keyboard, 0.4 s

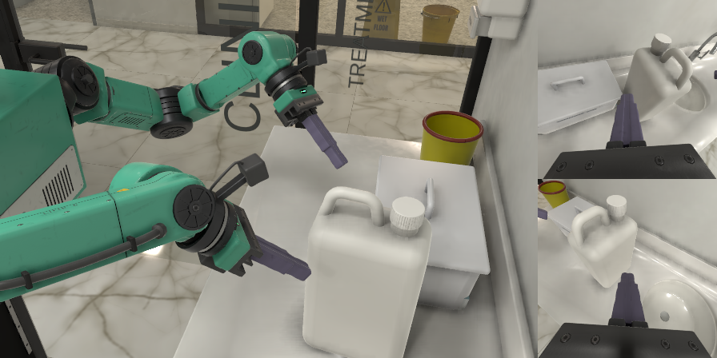R 39 480 456, 69 69 22, 30 0 -95, 0. L 117 487 709, 56 59 -59, -56 -26 -79, 0. Camera 760, 0 60 80, 100 0 0

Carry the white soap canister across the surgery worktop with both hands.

R> d25 f20 w2 i14 e14 j2 L> d13 f17 s24 i1 j5
